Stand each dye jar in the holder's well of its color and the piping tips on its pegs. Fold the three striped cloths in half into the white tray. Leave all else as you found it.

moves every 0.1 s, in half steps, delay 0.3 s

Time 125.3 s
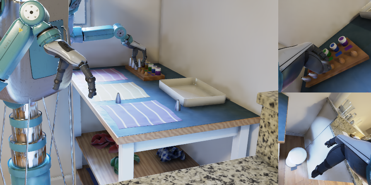C518 R458569479500600500591500459096t515488623i521606624m504606625e390574471 L507607718509599505414510450016t516472625i522442626m504439626e413563682

L500514500
L500514500
L500512500
L500512500
L500510500
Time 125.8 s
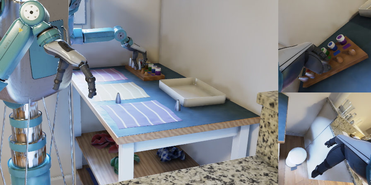C518 R458569479500600500591500459096t515488623i521606624m504606625e390574471 L508610718509599505414510449016t516472625i522442626m504439626e414564681

L500506500
hold
hold
Lt500494498i499503499m500502499
Lt500498500i500501500m500501500
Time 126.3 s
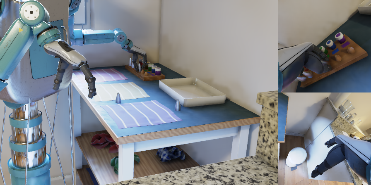C518 R458569479500600500591500459096t515488623i521606624m504606625e390574471 L508613718509599505414510449016t516472625i522442626m504439626e414565680

Lt500501500i500499500m500499500
Lt500501500i500499500m500499500
Lt500502500i500498500m500498500
Lt500502500i500497500m500497500
Lt500505500i500493500m500494500
Lt500507500i500488500m500491500
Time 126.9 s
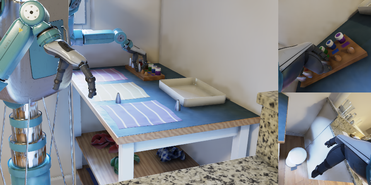C518 R458569479500600500591500459096t515488623i521606624m504606625e390574471 L508613718509599505414510449020t515474625i522441626m504438626e414565680

Lt500504499i500490499
Lt500500499
Lm500499500
Lt500499500
Li499500500
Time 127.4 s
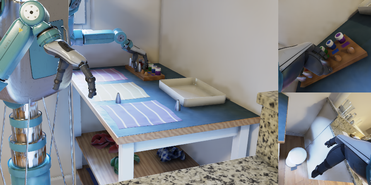C518 R458569479500600500591500459096t515488623i521606624m504606625e390574471 L508613718509599505414510449036t515480624i522429626m504428626e414565680

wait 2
L500494500
L500486500
L500472500
L500462500
L501452498e493478517
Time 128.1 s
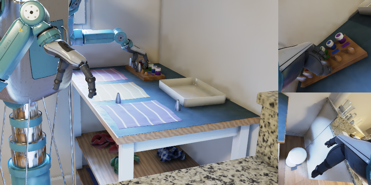C518 R458569479500600500591500459096t515488623i521606624m504606625e390574471 L508611718509599505414510450036t515479624i521428625m504428626e414564680

L501450491500502500500e494478516
L508462467500508500500
L516480441500514500500
L521494422500516500500
L524498415500518500500
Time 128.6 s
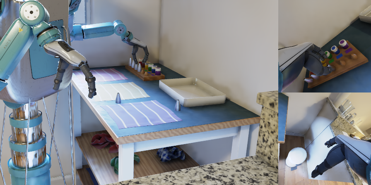C518 R458569479500600500591500459096t515488623i521606624m504606625e390574471 L508600715509599505413511452036t515479624i521428625m504428626e412560683

L523498412500518500500
L525498413500520500500
L525498413499520502500
L525498413497520501500
L522500414498518499500
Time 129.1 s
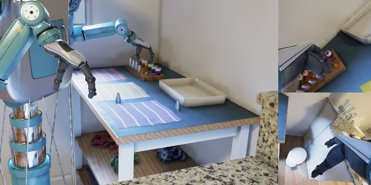C518 R458569479500600500591500459096t515488623i521606624m504606625e390574471 L514599693510599504407511466036t515479624i521428625m504428626e414563682

L522500414500518500500
L523498412500520500500
L525498413500520500500
L525500413498520499500e540506501
L525500413497520501500
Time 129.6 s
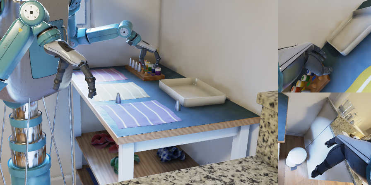C518 R458569479500600500591500459096t515488623i521606624m504606625e390574471 L520599670510599502402510483036t515479624i521428625m504428626e421566681

L522502414499520502500
L524502415500522500500
L524502415498522499500
L525502413498522499500t500501500i500499500m500499499
L525502413500522500500
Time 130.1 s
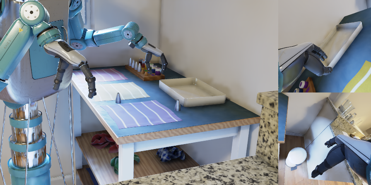C518 R458569479500600500591500459096t515488623i521606624m504606625e390574471 L527599647510599500401510501036t515479624i521428625m504428626e433568680

L525502413500522500500m500499500
L525502413497522501500
L524504415497522501500t500501500
L525504413498522499500
L525504413500522500500i500499500m500499500
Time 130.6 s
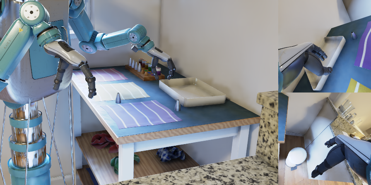C518 R458569479500600500591500459096t515488623i521606624m504606625e390574471 L533600624510599498403510521038t515479624i521427625m504427625e448570673

L525504413500522500500
L524504415498524499500t500501500
L524504415498524499500
L524504415498522499500
L521514425498518499500
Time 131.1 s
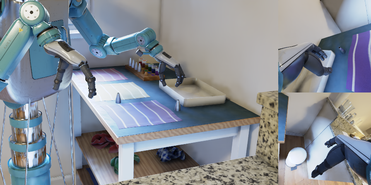C518 R458569479500600500591500459096t515488623i521606624m504606625e390574471 L540601601509599496409510540039t515480624i521426625m504426626e462573661

L516528441500516500500
L508540467
L503546488
L500548500498500499500
L499544502
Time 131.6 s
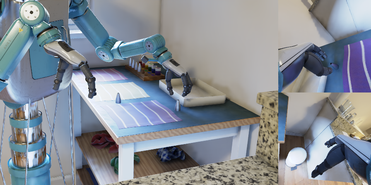C518 R458569479500600500591500459096t515488623i521606624m504606625e390574471 L544605584508600495416510553040t515481624i521426625m504426626e469574651

L500534500
L500524500
L500518500
L500514500
hold
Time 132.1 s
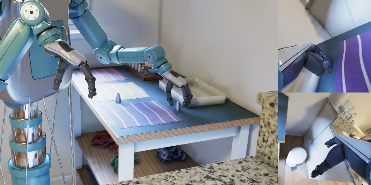C518 R458569479500600500591500459096t515488623i521606624m504606625e390574471 L544616584509599494416510554040t515481624i521426625m504426626e467576648

hold
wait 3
Lt500495500i500505500m500505500
hold
Li500505500m500505500
Lt500496500i500505500m500506500
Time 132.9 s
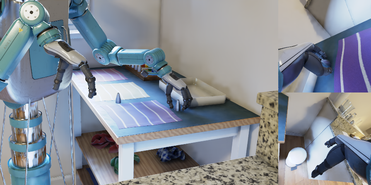C518 R458569479500600500591500459096t515488623i521606624m504606625e390574471 L544618584509599494416511553038t515480624i521427625m504427626e466577648

Li500505500m500505500
Lt500497500i500505500m500506500
Lt500496500i500505500m500506500
Li500505500m500506500
Lt500496500i500505500m500506500
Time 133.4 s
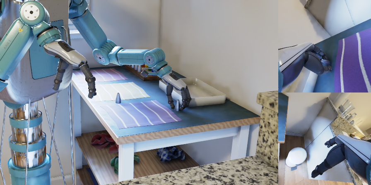C518 R458569479500600500591500459096t515488623i521606624m504606625e390574471 L544618584509599494416511553023t515474624i521435625m504435626e466577648

Lt500498499i500501499m500501499
Lt500493498i500503498m500501498
Lt501489497i500505498m500502498
hold
Li500506499m500504499
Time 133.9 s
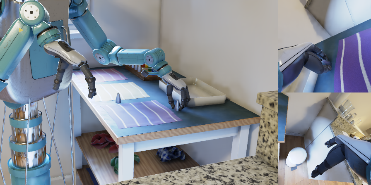C518 R458569479500600500591500459096t515488623i521606624m504606625e390574471 L544618584509599494416511553019t515472624i521438625m504439625e466577648

hold
hold
hold
hold
L500494500
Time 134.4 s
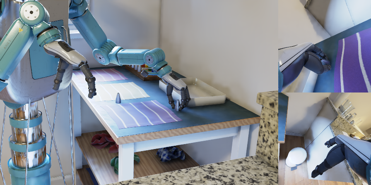C518 R458569479500600500591500459096t515488623i521606624m504606625e390574471 L544618584509599494416511553017t515471624i521439625m504439625e466577648

L500484500
L500470500
L500458500
L500448500
L499446504
L494452520500496500500
L488460543500488500500
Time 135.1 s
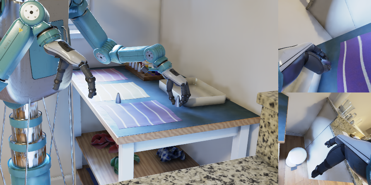C518 R458569479500600500591500459096t515488623i521606624m504606625e390574471 L544611584509599494416511553017t515471624i521439625m504440625e468575649

L480476566499482502500
L476492583499478502500
L473498590502476501500
L473498590502476501500
L473498590500476500500
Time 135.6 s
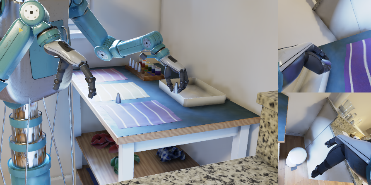C518 R458569479500600500591500459096t515488623i521606624m504606625e390574471 L541601594509599495411511545017t515471624i521439625m504440625e464573659

L473500590500476500500
L473500590502476501500
L476500590502476501500
L476500590502476501500
L475500591500478500500
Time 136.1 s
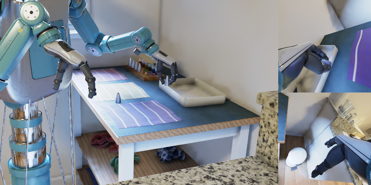C518 R458569479500600500591500459096t515488623i521606624m504606625e390574471 L534601618510599497404511525017t515471624i521439625m504440625e449570673

L475500591500478500500
L475500591502476501500
L476500590502476501500
L476502590502478501500
L476502590503478499500
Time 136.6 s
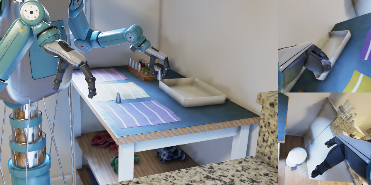C518 R458569479500600500591500459096t515488623i521606624m504606625e390574471 L528600642511599499401511504017t515471624i521439625m504440625e434567680

L475502591502478501500
L477500591500478500500
L479502592500478500500i499507498
L477502591502478501500
L477502591502478501500
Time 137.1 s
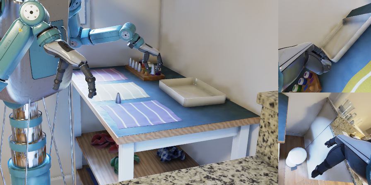C518 R458569479500600500591500459096t515488623i521606624m504606625e390574471 L521601666510599501402510484017t515471624i521439625m504440625e422564682

L477502591501478498500
L477504591501478498500
L480502588502480501500
L481504579502482501500
L486512560500486500500
